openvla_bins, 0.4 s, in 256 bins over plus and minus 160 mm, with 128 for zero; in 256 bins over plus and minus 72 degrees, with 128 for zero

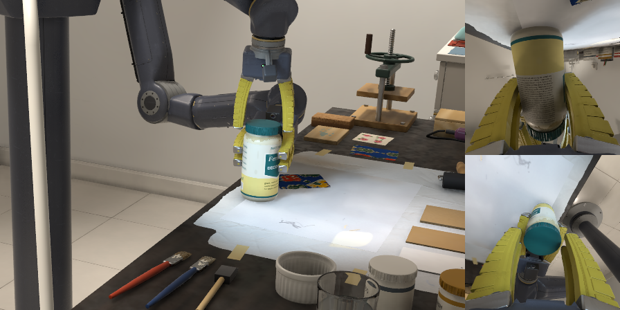R 61 -58 1479, -4 93 38, -99 -8 8, 75. L 54 8 1486, -28 50 -82, 96 13 -25, 70. Camera 515, 5 -96 -29

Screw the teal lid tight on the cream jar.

128 129 128 129 53 105 173 128 128 128 128 128 128 123
